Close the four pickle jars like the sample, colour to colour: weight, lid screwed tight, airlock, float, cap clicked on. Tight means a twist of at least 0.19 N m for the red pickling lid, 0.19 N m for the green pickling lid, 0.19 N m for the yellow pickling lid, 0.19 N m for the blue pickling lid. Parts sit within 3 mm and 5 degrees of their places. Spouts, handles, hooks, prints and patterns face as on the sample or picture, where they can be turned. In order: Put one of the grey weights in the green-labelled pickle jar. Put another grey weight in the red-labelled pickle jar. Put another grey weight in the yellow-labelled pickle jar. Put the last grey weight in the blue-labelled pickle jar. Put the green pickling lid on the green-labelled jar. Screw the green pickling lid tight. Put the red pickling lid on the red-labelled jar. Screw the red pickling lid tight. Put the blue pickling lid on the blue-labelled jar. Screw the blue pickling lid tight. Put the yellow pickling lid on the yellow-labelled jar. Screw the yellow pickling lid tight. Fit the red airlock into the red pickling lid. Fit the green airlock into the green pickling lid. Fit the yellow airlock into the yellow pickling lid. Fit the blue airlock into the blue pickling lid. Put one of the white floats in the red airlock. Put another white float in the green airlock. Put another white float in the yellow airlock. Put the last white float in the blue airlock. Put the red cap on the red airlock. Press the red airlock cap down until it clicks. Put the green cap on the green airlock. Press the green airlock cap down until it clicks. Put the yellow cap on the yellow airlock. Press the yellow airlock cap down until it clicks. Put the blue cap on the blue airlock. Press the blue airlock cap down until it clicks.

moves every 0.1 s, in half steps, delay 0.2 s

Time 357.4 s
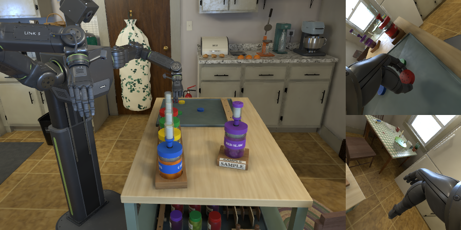C523 R439561421500600500532500405081t513490603i518589604m503590605r489590602l476588586e355514434 L503626615500600500498500600034t513485605i520438605m505439605r492466550l482467546e440558661

L485414380r500499498l500499499
L485418376
L485422374
L485424372
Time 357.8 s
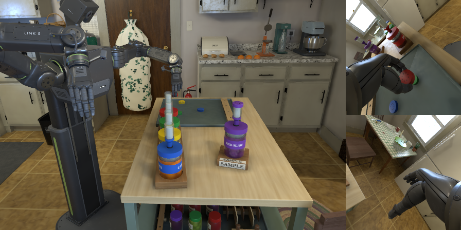C523 R439561421500600500532500405081t513490603i518589604m503590605r489590602l476588586e355514434 L502612599500600501498499600034t513485604i520438605m505439605r492466549l482467544e442556660

L485426370
L483426370
L483426372
L483426372
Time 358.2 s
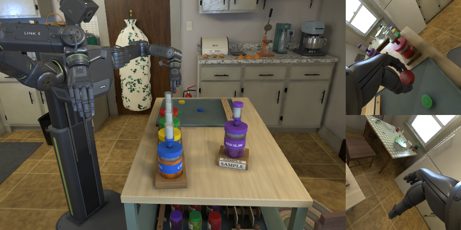C523 R439561421500600500532500405081t513490603i518589604m503590605r489590602l476588586e355514434 L500600579500600501498499600034t512485604i520438605m505439605r492465548l482466543e452555657

L485426372
L485426370498498500500
L485428368
L483434368e604480397
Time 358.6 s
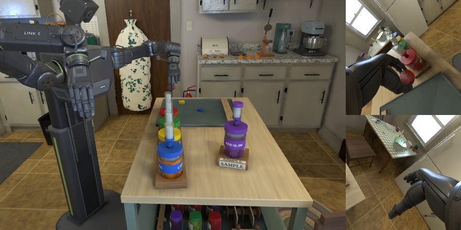C523 R439561421500600500532500405081t513490603i518589604m503590605r489590602l476588586e355514434 L498589560500600501498499600034t512485604i520438605m505439605r492465548l482466543e468555649

L483452372
L485474382
L488504414
L493524450
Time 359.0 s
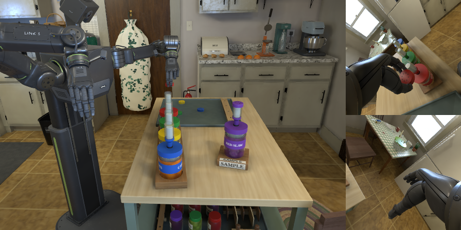C523 R439561421500600500532500405081t513490603i518589604m503590605r489590602l476588586e355514434 L495579540500600501498499600034t512485604i520438605m505439605r492465548l482466543e484553634

L496528480
hold
hold
hold
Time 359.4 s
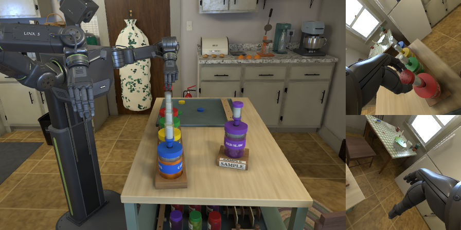C523 R439561421500600500532500405081t513490603i518589604m503590605r489590602l476588586e355514434 L494581529500600501498499600034t512485604i520438605m505439605r492465548l482466543e491552625

hold
hold
hold
hold
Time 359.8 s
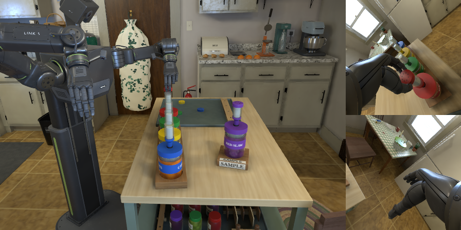C523 R439561421500600500532500405081t513490603i518589604m503590605r489590602l476588586e355514434 L494582529500600500498500600034t512485604i520438605m505439605r492465548l482466543e491553625

hold
L498500504
hold
hold
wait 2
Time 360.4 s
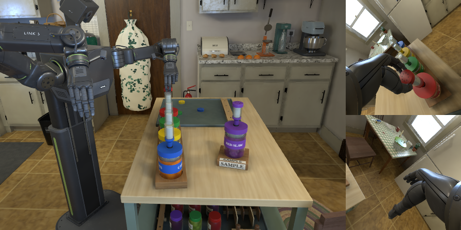C523 R439561421500600500532500405081t513490603i518589604m503590605r489590602l476588586e355514434 L494582529500600500498500600034t512485604i520438605m505439605r492465548l482466543e490553625

L498500500
L498504496
L498508494
L496512496
L496514498
L496514500
L498514500
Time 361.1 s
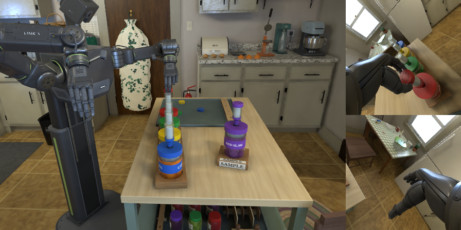C523 R439561421500600500532500405081t513490603i518589604m503590605r489590602l476588586e355514434 L494583528500600500498500600034t512485604i520438605m505439605r492465548l482466543e491553625

L498516502
L498498502
hold
hold
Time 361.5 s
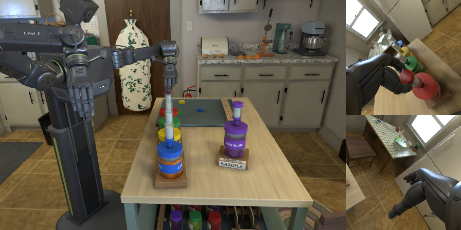C523 R439561421500600500532500405081t513490603i518589604m503590605r489590602l476588586e355514434 L494585528500600500498500600034t512485604i520438605m505439605r492465548l482466543e491554625

hold
hold
hold
L500494500
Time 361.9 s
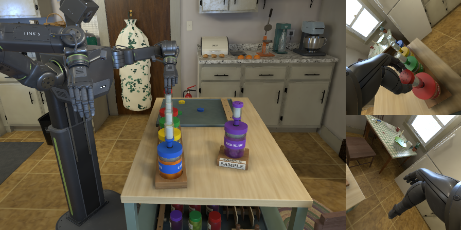C523 R439561421500600500532500405081t513490603i518589604m503590605r489590602l476588586e355514434 L494584528500600500498500600034t512485604i520438605m505439605r492465548l482466543e491553625

L500490500
hold
hold
hold
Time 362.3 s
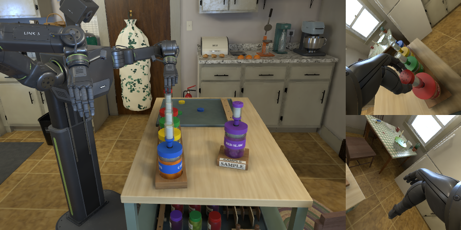C523 R439561421500600500532500405081t513490603i518589604m503590605r489590602l476588586e355514434 L494584528500600500498500600034t512485604i520438605m505439605r492465548l482466543e491553625

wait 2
L498500502498500500500
L498502502494500500500
L498506502490500500500
L498510502490500502500
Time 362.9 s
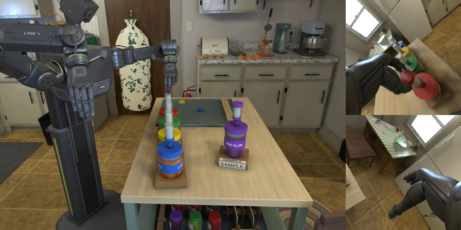C523 R439561421500600500532500405081t513490603i518589604m503590605r489590602l476588586e355514434 L494583528500600500498500600034t512485604i520438605m505439605r492465548l482466543e491553625

L498512502492500502500
L498514502
L498516502496500500500
L498498500500500500500
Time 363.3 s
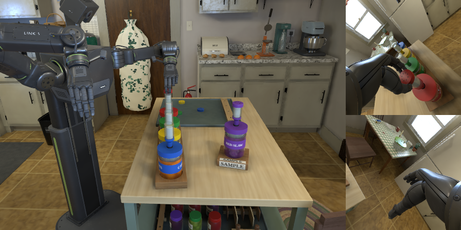C523 R439561421500600500532500405081t513490603i518589604m503590605r489590602l476588586e355514434 L494584528499600495498505600034t512485604i520438605m505439605r492465548l482466543e490554627

Lt503484497m500507498r500499499l500499499
L500496500
hold
hold
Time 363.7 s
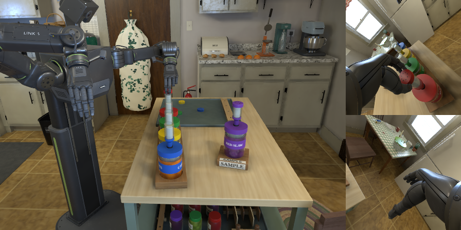C523 R439561421500600500532500405081t513490603i518589604m503590605r489590602l476588586e355514434 L494584528499600495498505600034t512485604i520438605m505439605r492465547l482466543e489554627

hold
L498496502498500500500
L498492502
hold
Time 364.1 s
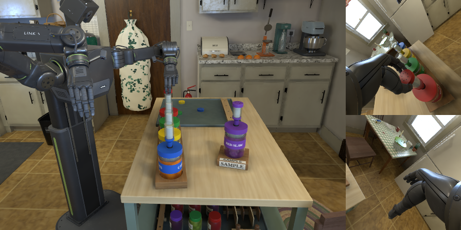C523 R439561421500600500532500405081t513490603i518589604m503590605r489590602l476588586e355514434 L494584528499600495498505600034t513485604i520438605m505439605r492464547l482465542e490554627

hold
hold
hold
hold
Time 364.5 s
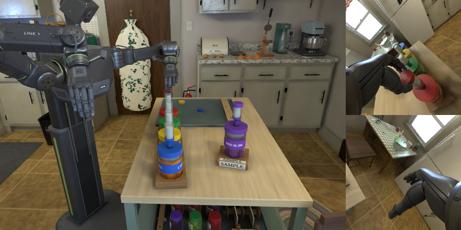C523 R439561421500600500532500405081t513490603i518589604m503590605r489590602l476588586e355514434 L494584528499600494498506600034t513485604i520438605m505439605r492464547l482465542e489554627

L498500500
L500504500
L500510500
L500514500
L500516500
L498514502
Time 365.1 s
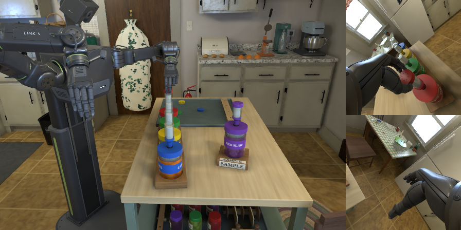C523 R439561421500600500532500405081t513490603i518589604m503590605r489590602l476588586e355514434 L494584528499600494498506600034t513485604i520438605m505439605r492464547l482465542e489554627

L498498502
hold
hold
hold
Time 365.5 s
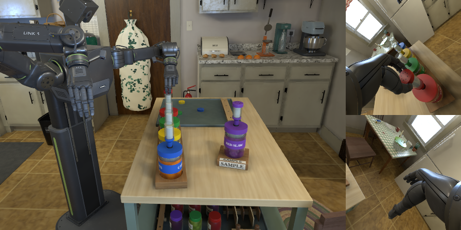C523 R439561421500600500532500405081t513490603i518589604m503590605r489590602l476588586e355514434 L494585528499600494498506600034t513485604i520438605m505439605r492464547l482465542e489555627

hold
Lt500483497m500506499
L498498500
L500494500
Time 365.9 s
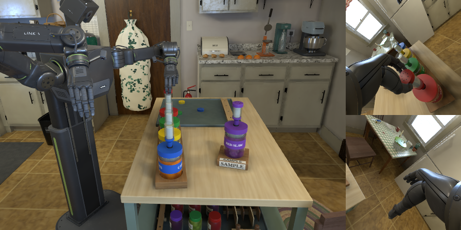C523 R439561421500600500532500405081t513490603i518589604m503590605r489590602l476588586e355514434 L494584528499600494498506600034t513485604i520438605m505439605r492464547l482465542e489555627

L500492500
L498492502
L498494502
hold
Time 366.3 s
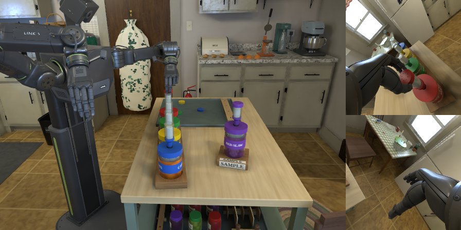C523 R439561421500600500532500405081t513490603i518589604m503590605r489590602l476588586e355514434 L495584528499600494498506600034t512485604i520438605m506438605r492464547l482465542e489555627

hold
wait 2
L496504502
L494508504
L494512504
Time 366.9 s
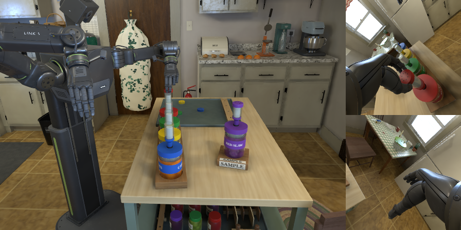C523 R439561421500600500532500405081t513490603i518589604m503590605r489590602l476588586e355514434 L495583528499600494498506600034t512485604i520438605m506438605r492464547l482465542e489554627

L496514502
L496514502
L498498500t503484497i499510498m500507498
hold
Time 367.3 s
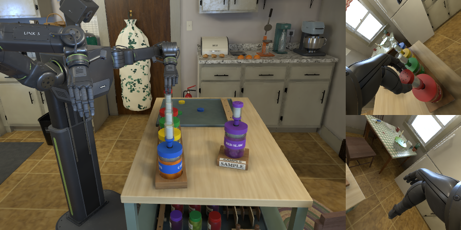C523 R439561421500600500532500405081t513490603i518589604m503590605r489590602l476588586e355514434 L494585528499600494497506600034t511485604i520438605m506438605r492464547l482465542e489555628

hold
hold
hold
hold
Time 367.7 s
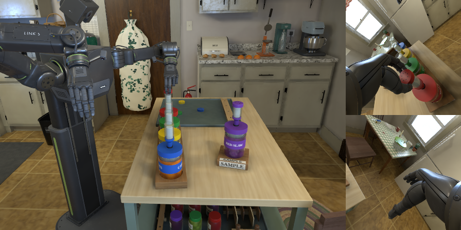C523 R439561421500600500532500405081t513490603i518589604m503590605r489590602l476588586e355514434 L494584528499600494498506600034t512485604i520438605m506438605r492464547l482465542e489555627

L498496502
L498494502
L498492502
hold
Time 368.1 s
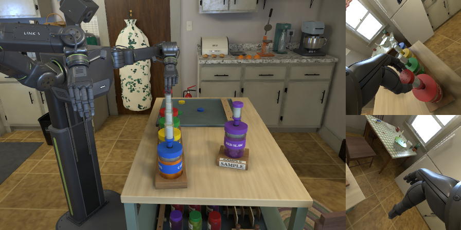C523 R439561421500600500532500405081t513490603i518589604m503590605r489590602l476588586e355514434 L494584528499600494498506600034t513485604i520438605m506439605r492464547l482465542e489555627

hold
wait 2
L498502500
L500506502
L500510502
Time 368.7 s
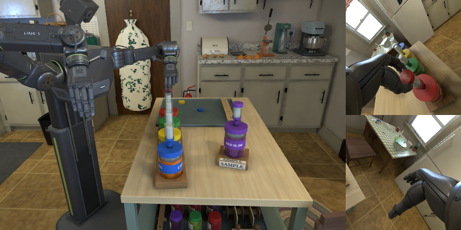C523 R439561421500600500532500405081t513490603i518589604m503590605r489590602l476588586e355514434 L494583529499600494498506600034t513485604i520438605m506439605r492464547l482465542e489555627

L500514502
L500514500
L498514500
hold
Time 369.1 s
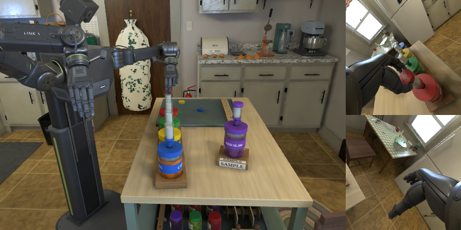C523 R439561421500600500532500405081t513490603i518589604m503590605r489590602l476588586e355514434 L494585529499600494498506600034t513485604i520438605m506439605r492464547l482465542e489555628

hold
hold
L500502502500502500500t501485497i499509498
L500502502500504500500t500493499i499504499m500503499
Lt500501500i500499500m500499500
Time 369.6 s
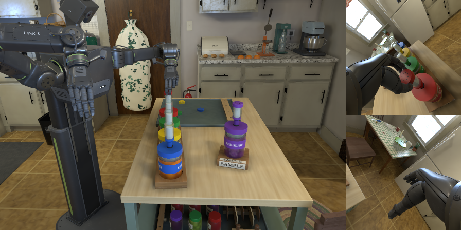C523 R439561421500600500532500405081t513490603i518589604m503590605r489590602l476588586e355514434 L494586529499600494498506600034t513485604i520438605m506439605r492464547l482465542e489556628

Lt500501500
Lt500502500i500498500m500498500
Lt500502500i500498500m500498500
L498498500t500504500i500496500m500496500
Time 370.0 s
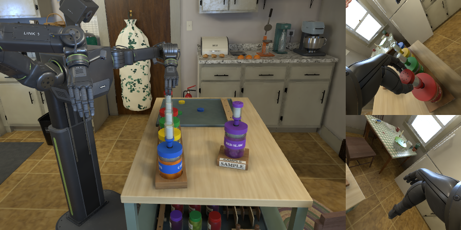C523 R439561421500600500532500405081t513490603i518589604m503590605r489590602l476588586e355514434 L494587529499600494499506600037t513487604i520437605m506438605r492464547l482465542e489556628

L496494500i500495500m500494500r500500503l500501503
L496484500r500501503
L496478502t499501500r500502506l501502505
L498476502504500498500r500500504l500500503
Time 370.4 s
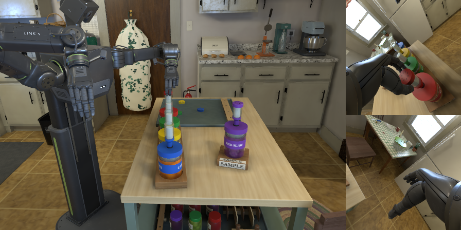C523 R439561421500600500532500405081t513490603i518589604m503590605r489590602l476588586e355514434 L495587529498600494499506600044t513490604i520433605m506434605r492464547l482465543e489556628

L496478502508500498500r500500503l500500503
L496482502510500498500r500500502l500500501
L496488502510500498500t500496500i500503500m499503500r500501503l501501502
Lt500495500i500505500m499505500l501501502
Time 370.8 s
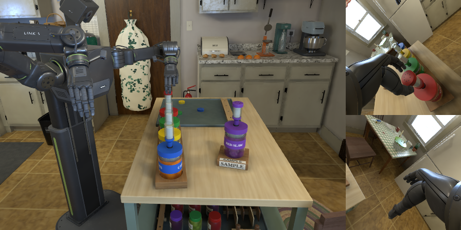C523 R439561421500600500532500405081t513490603i518589604m503590605r489590602l476588586e355514434 L494584529499600495499505600047t513491604i520431605m506431605r492465553l482466548e490555627

L496494500t500495500i500505500m500505500
Lt500495500i500505500m500505500
Lt500496500i500505500m500505500
Lt500496500i500505500m500505500
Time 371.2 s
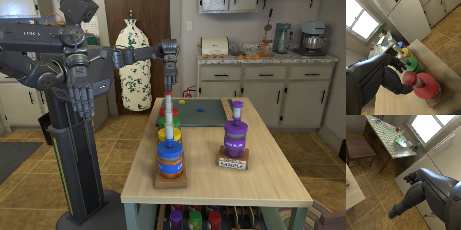C523 R439561421500600500532500405081t513490603i518589604m503590605r489590602l476588586e355514434 L494582529500600500499500600038t513487604i520436605m505436605r492466556l482467550e491554625

Lt500496500i500504500m500505500
Lt500496500i500504500m500505500
Lt500496500i500504500m500505500
Lt500496500i500504500m500505500
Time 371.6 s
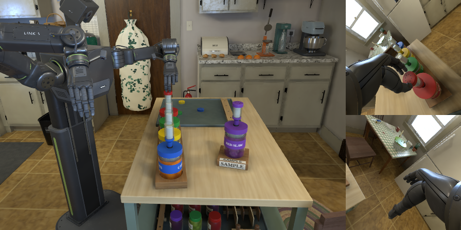C523 R439561421500600500532500405081t513490603i518589604m503590605r489590602l476588586e355514434 L494582529500600500499500600029t513482604i520441605m505441605r492466556l482467550e491554625

Lt500496500i500504500m500505500
Lt500495500i500504500m500505500
Lt500495500i500505500m500505500
L498504502t500495500i500505500m500505500
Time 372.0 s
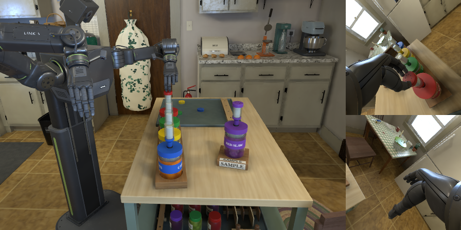C523 R439561421500600500532500405081t513490603i518589604m503590605r489590602l476588586e355514434 L494582529500600500499500600019t513478605i520445605m505447605r492466556l482467550e491554625

L498508502t500495500i500505500m500505500
L498514502t500495500i500505500m500505500
L498518502t500495500i500505500m500505500
L498522502t500495500i500505500m500504500
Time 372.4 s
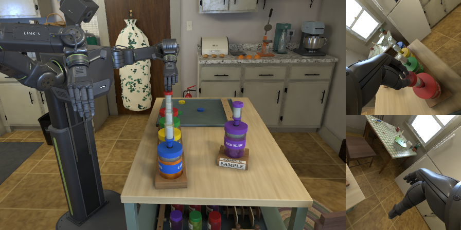C523 R439561421500600500532500405081t513490603i518589604m503590605r489590602l476588586e355514434 L494582529500600500499500600007t513472605i520451605m505453605r492466556l482467550e491554625

L498528500t500494500i500505500
L500530500t500493499i499503500
Lt501491497i499504498m500503498r500500499
L502524498t502487496i498506498m500505498r500500498l500500498
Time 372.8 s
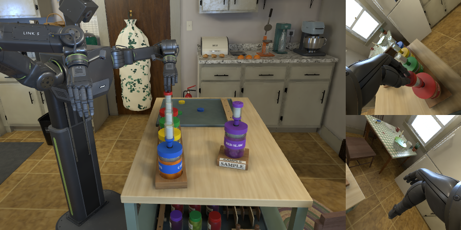C523 R438561421500600500532500405081t513490603i518589604m503590605r489590602l476588586e355514434 L494583529501600499499501600000t513470605i521456606m505458605r492466556l482467550e491554625

L504516496t502483494i498507497m499506497r500500497
L504508496l501500498
L502500496r500500498l501500498
L500496496t502486495m500505497r500500498
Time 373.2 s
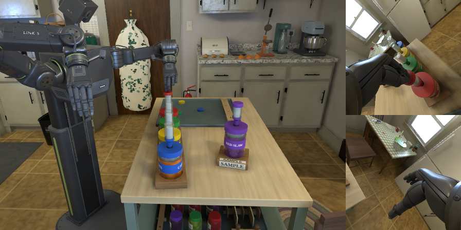C523 R438561422500600500532500405081t513490603i518589604m503590605r489590602l476588586e355514434 L494583530501600500499500600000t512466605i519460605m505460605r492466554l482467549e491554625

L500494498r500500498l500500498
L498494500r500500498l500500498
Lt502488495i499505498r500500498l500500498
Lr500500498l500500498
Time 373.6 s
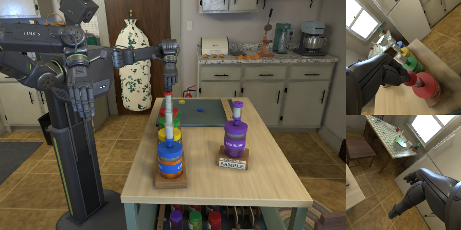C523 R439561421500600500532500405081t513490603i518589604m503590605r489590602l476588586e355514434 L494583529500600500499500600000t512464604i519460605m505460605r492466551l483467547e491554625

Lr499499498l500499498
Lt500496498i499502499m500501499r499499498
Lt501497499i499501500r499499499l500499500
L500496500m500501500r500499501
